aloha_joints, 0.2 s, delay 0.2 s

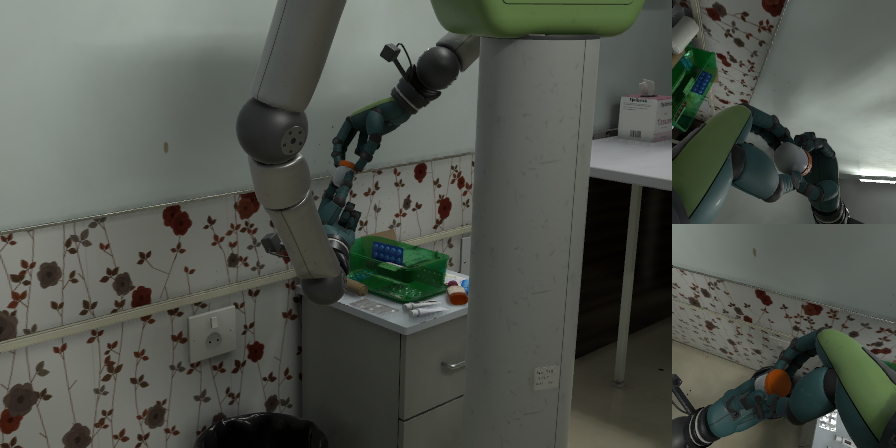R joints 81 12 -129 96 10 -22 132, 424 116 323, -29 45 -85, 89 46 -7, 29, tips 15 24 124, 23 68 125, 5 67 125, -10 43 56, -22 42 51. L joints 8 20 -62 48 40 79 142, 415 128 293, 31 -48 82, -93 3 36, 26, tips 16 -23 125, 24 -65 125, 7 -63 125, -10 -43 56, -22 -42 51. Camera -1028 581 607, 93 -28 -25, -29 -96 1
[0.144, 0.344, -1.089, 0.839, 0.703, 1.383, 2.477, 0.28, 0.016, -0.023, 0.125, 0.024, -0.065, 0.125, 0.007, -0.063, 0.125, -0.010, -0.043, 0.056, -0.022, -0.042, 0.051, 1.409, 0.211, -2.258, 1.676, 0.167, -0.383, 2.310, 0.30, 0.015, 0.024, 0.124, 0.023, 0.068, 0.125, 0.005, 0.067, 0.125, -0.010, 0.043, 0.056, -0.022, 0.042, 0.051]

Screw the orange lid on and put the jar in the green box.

[0.144, 0.345, -1.088, 0.846, 0.704, 1.379, 2.473, 0.12, 0.019, -0.050, 0.117, 0.021, -0.048, 0.119, 0.006, -0.054, 0.122, -0.010, -0.042, 0.056, -0.021, -0.042, 0.051, 1.420, 0.191, -2.263, 1.684, 0.268, -0.426, 2.290, 0.15, 0.017, 0.036, 0.122, 0.023, 0.062, 0.123, 0.005, 0.061, 0.123, -0.010, 0.042, 0.056, -0.021, 0.041, 0.051]
